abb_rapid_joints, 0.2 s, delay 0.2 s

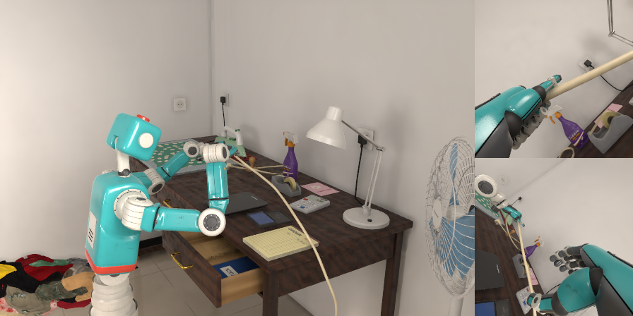R joints 86 32 -13 108 70 -87 11, 404 -96 409, 46 41 -79, 59 53 61, 44, tips 10 4 82, 14 58 83, 3 58 83, -8 58 80, -18 59 72. L joints 77 33 -23 74 49 -41 3, 569 190 339, 74 -25 -62, -63 8 -78, 0, tips 43 -56 60, 15 -30 37, 3 -28 32, -8 -27 30, -19 -24 30. Torso joints 178. Camera -281 -1344 832, 48 83 -28, 87 -50 0
T_ROB_R: MoveAbsJ [86.0,31.6,-12.9,107.8,69.8,-87.4,10.8], vmax, fine, tool0;
T_ROB_R: g_MoveTo 44.2;
T_ROB_R: Set_thumb [9.8,3.7,82.0];
T_ROB_R: Set_index [13.6,57.6,82.7];
T_ROB_R: Set_middle [3.1,58.0,82.5];
T_ROB_R: Set_ring [-8.1,58.1,80.5];
T_ROB_R: Set_little [-18.3,59.3,71.8];
T_ROB_L: MoveAbsJ [76.9,32.5,-22.7,74.0,49.2,-41.0,3.1], vmax, fine, tool0;
T_ROB_L: g_MoveTo 0.0;
T_ROB_L: Set_thumb [43.5,-56.0,60.5];
T_ROB_L: Set_index [15.1,-29.7,36.6];
T_ROB_L: Set_middle [3.5,-28.4,32.4];
T_ROB_L: Set_ring [-7.9,-27.0,30.2];
T_ROB_L: Set_little [-18.7,-24.4,29.7];
Set_torso [178.5];

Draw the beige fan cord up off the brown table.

T_ROB_R: g_MoveTo 44.6;
T_ROB_R: Set_thumb [9.8,3.5,82.2];
T_ROB_R: Set_index [13.6,58.0,82.8];
T_ROB_R: Set_middle [3.0,58.6,82.4];
T_ROB_R: Set_ring [-8.1,57.5,80.5];
T_ROB_R: Set_little [-18.0,59.3,72.2];
T_ROB_L: MoveAbsJ [76.2,32.3,-22.2,74.0,48.8,-38.9,2.7], vmax, fine, tool0;
T_ROB_L: g_MoveTo 0.1;
T_ROB_L: Set_thumb [36.5,-59.1,61.4];
T_ROB_L: Set_index [15.2,-31.3,35.6];
T_ROB_L: Set_middle [3.4,-28.9,32.5];
T_ROB_L: Set_ring [-8.1,-28.8,30.6];
T_ROB_L: Set_little [-18.6,-25.5,29.2];
